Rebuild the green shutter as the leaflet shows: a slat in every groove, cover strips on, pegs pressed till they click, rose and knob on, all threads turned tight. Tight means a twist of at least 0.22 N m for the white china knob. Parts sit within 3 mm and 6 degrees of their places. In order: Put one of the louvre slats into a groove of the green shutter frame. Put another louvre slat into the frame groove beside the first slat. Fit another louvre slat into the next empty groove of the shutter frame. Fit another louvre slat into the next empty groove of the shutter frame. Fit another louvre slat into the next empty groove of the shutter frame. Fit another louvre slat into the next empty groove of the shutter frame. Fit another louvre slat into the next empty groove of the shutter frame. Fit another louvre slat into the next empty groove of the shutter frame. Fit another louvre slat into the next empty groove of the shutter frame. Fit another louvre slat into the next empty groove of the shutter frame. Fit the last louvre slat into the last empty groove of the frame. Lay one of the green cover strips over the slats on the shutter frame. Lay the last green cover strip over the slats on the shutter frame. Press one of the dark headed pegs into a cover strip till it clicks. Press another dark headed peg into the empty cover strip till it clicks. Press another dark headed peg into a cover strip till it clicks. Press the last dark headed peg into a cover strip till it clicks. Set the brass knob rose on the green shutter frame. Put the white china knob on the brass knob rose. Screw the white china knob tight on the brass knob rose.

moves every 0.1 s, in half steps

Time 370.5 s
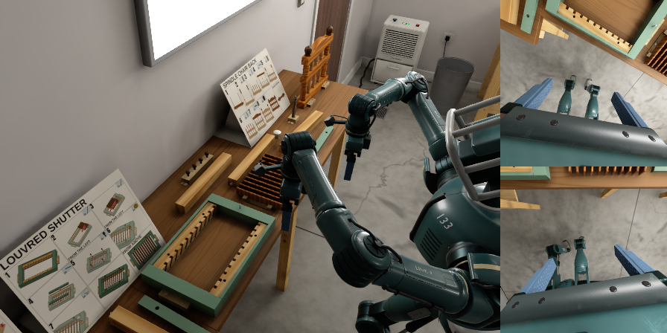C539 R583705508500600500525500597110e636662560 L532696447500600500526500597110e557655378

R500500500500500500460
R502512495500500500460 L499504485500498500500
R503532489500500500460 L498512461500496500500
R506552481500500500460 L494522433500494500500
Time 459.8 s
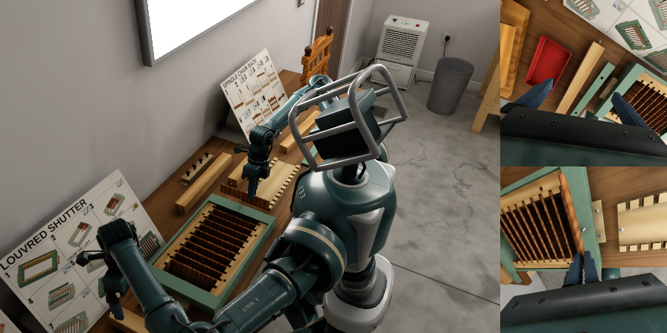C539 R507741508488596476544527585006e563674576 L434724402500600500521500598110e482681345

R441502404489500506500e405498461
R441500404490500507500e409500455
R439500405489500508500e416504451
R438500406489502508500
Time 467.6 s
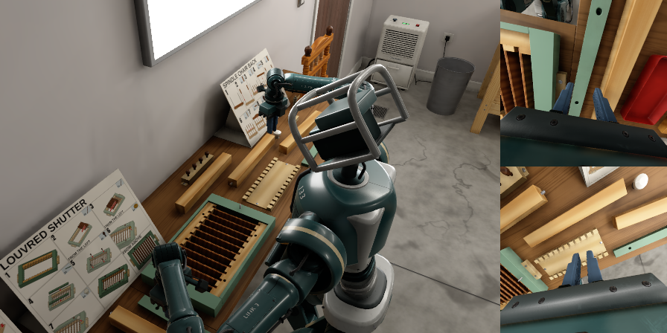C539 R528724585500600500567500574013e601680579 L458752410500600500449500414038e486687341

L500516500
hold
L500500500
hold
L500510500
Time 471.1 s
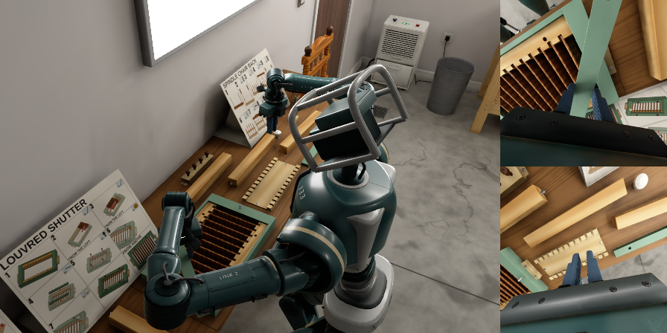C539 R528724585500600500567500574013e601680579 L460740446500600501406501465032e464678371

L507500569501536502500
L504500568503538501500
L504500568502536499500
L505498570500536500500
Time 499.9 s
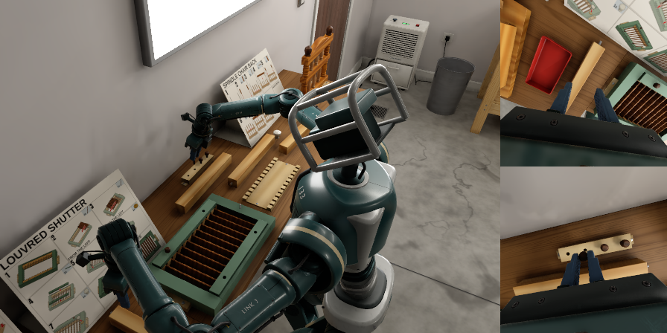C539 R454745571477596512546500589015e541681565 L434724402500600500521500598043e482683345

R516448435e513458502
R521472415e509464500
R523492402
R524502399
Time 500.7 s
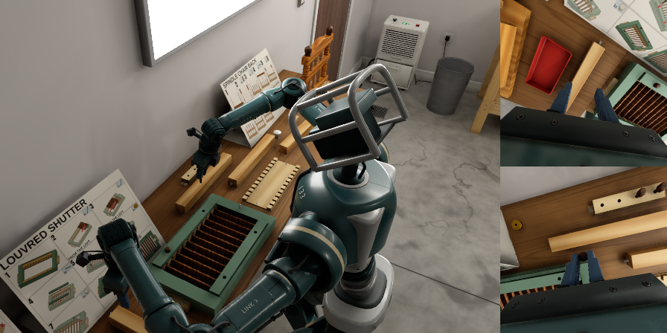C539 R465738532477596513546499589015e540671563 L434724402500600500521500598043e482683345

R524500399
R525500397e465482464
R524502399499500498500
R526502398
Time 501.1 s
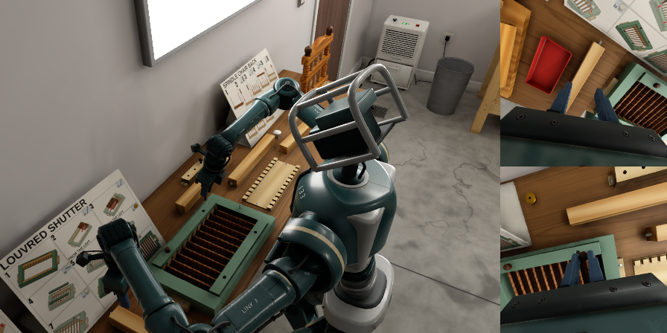C539 R470738509477596513546499589015e533667555 L434724402500600500521500598043e482683345

R526500398
R525500397
R523500398
R525500397
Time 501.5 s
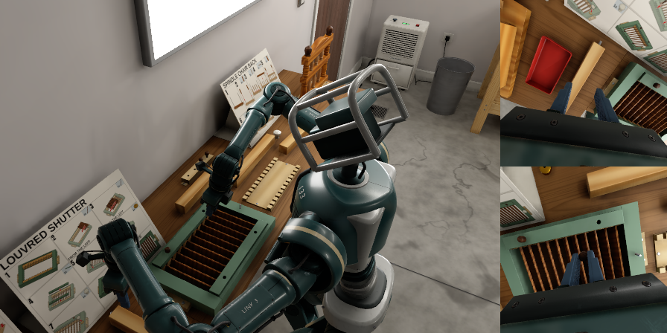C539 R476738490477596513546499589015e524666543 L434724402500600500521500598043e482683345

R526500398
R524500399
R524500399e469494419
R524502399e473494415
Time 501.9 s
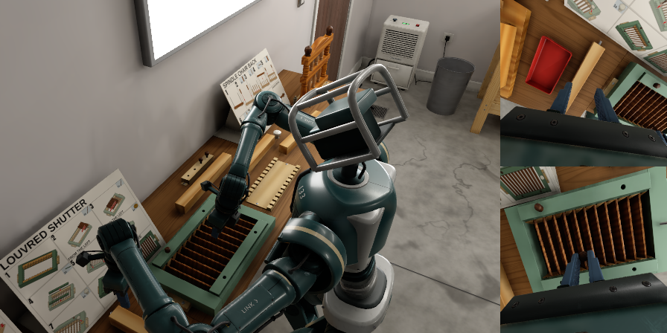C539 R482738465477596513546499589015e517665526 L434724402500600500521500598043e482683345

R525502397
R524502404
R521508415
R512520442
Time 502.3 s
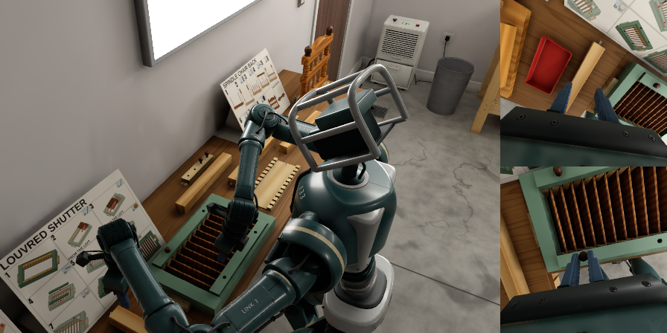C539 R487739446477596513546499589015e513666508 L434724402500600500521500598043e482683345

R507530469
R502522490
hold
hold
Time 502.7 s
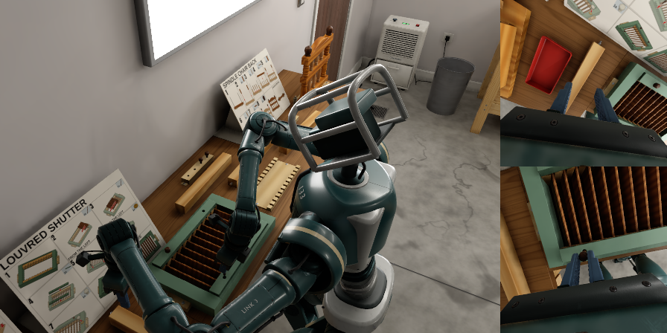C539 R489743440477596513546499589015e512668503 L434724402500600500521500598043e482683345

hold
R500508500
R501516502
R500520500
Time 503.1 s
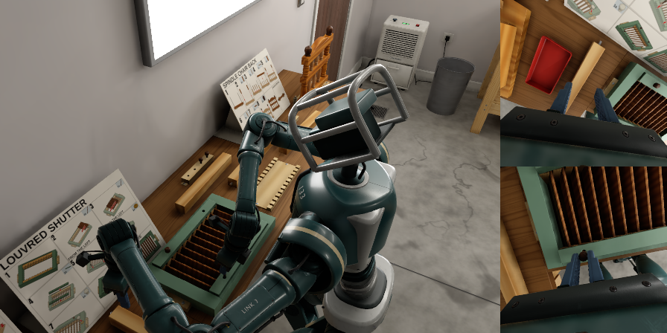C539 R489746440477596513546499589015e512669503 L434724402500600500521500598043e482683345

R500520500
R500522500
R500526500
R500528500
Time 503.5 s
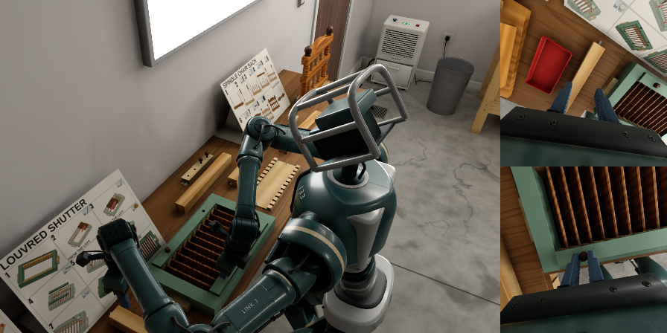C539 R489751440477596513546499589015e511671503 L434724402500600500521500598043e482683345

R500528500e495524498
R500530500e494532501
R500530500e494536501
R501514502e496522502
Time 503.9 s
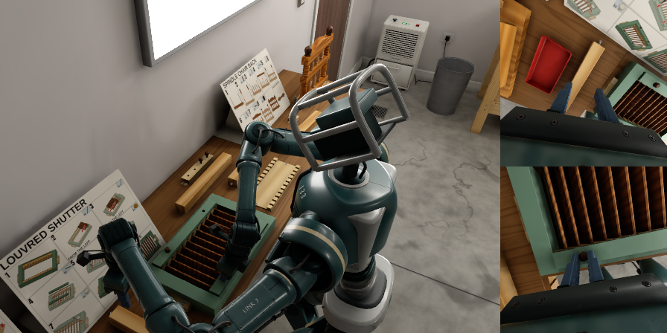C539 R489754440476596513546500589016e510676503 L434723402500600500521500598043e482683345

R501504502
R501500502
hold
hold
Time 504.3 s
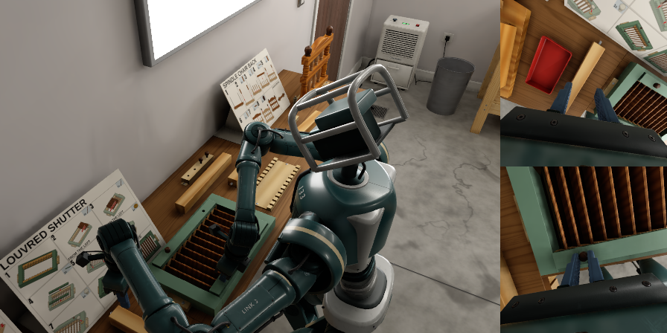C539 R489754440477596513546500589015e510677503 L434724402500600500521500598043e482683345

hold
R501500502502500499513
hold
hold
hold
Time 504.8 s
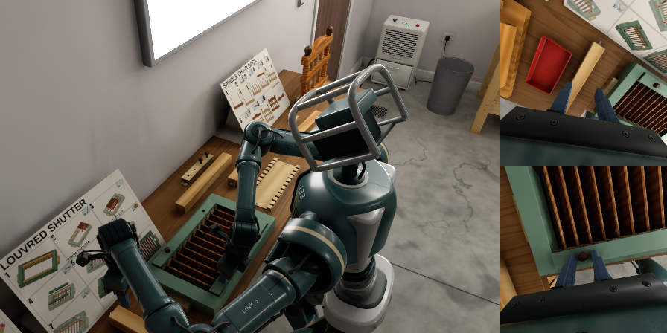C539 R489754440477596513546499589028e510677503 L434724402500600500521500598043e482683345

R499496498
R499476503
R498456513
R491460548
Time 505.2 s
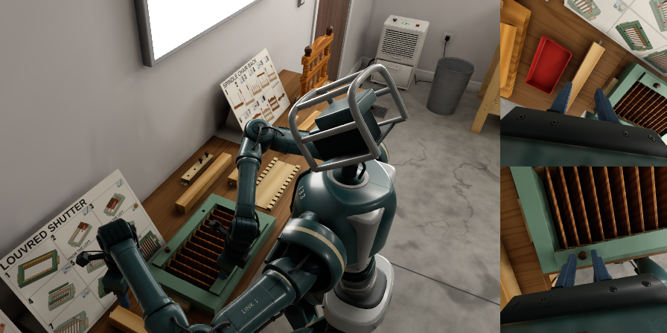C539 R488749441477596513546499589028e511674505 L434724402500600500521500598043e482683345

R483478584
R480492601
R479498606
R480500608500500500500
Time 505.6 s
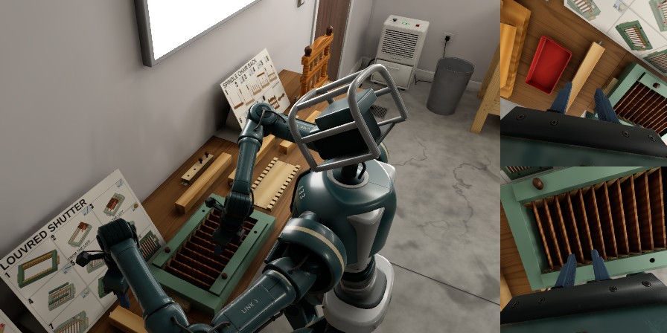C539 R484746462477596513546499589028e514671524 L434724402500600500521500598043e482683345

R481500607
R480500608
R479500606
R480500605
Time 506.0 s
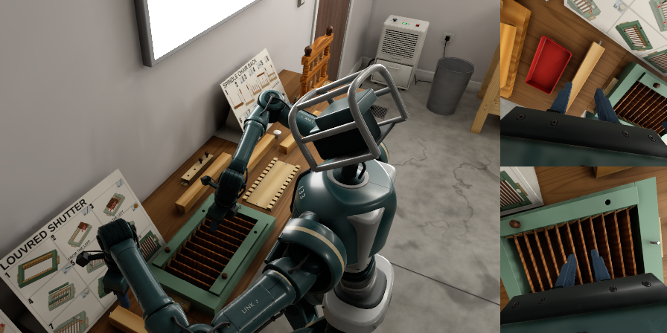C539 R479746485477596513546499589028e522671543 L434724402500600500521500598043e482683345

R480500605
R480500608
R480500608
R480500608
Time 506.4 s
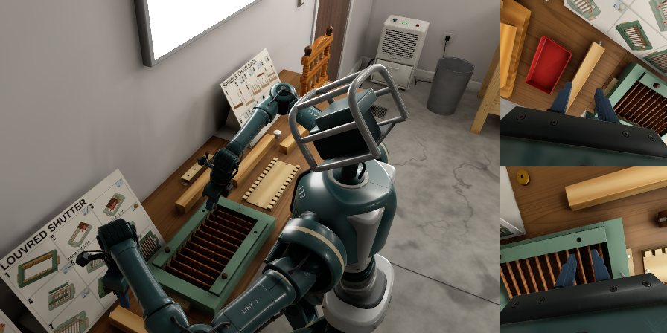C539 R475746508477597513546499589028e533672557 L434724402500600500521500598043e482683345

R480500605
R480500605501500502500e543502534
R479500606
R479498606
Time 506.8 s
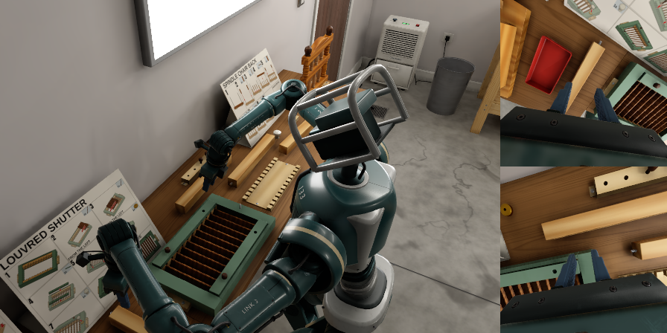C539 R470746531477596513546499589028e542673565 L434724402500600500521500598043e482683345

R480500608
R480500605
R480498605
R480498605
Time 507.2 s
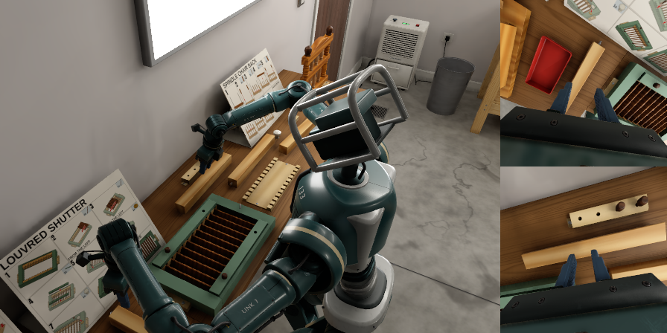C539 R465746555477596513546499589028e548677569 L434724402500600500521500598043e482683345

R480500605
R480502601
R482504591
R487514566
